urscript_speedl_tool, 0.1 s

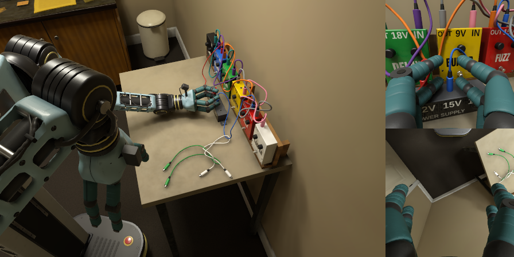R -141 443 231, 0 100 0, 23 0 97, 112, tips 19 -66 131, 19 66 131, -19 66 131, -19 -66 131. L 58 812 803, 99 -7 7, 7 3 -100, 18, tips 19 18 131, 19 -17 131, -19 -17 131, -19 17 131. Base. Camera 888, -3 78 62, 100 4 0

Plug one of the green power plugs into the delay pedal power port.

speedl(in_tool([0.000, 0.000, 0.000, 0.00, 0.00, 0.00]), a=5) # right
rq_move(0) # right
set_thumb([0.000, 0.000, 0.000]) # right
set_index([0.000, 0.000, 0.000]) # right
set_middle([0.000, 0.000, 0.000]) # right
set_ring([0.000, 0.000, 0.000]) # right
speedl(in_tool([0.065, 0.017, -0.084, -0.36, -0.08, 0.06]), a=5) # left
rq_move(213) # left
set_thumb([0.000, 0.000, 0.000]) # left
set_index([0.000, 0.000, 0.000]) # left
set_middle([0.000, 0.000, 0.000]) # left
set_ring([0.000, 0.000, 0.000]) # left
set_base([0.000, 0.000, 0.00])
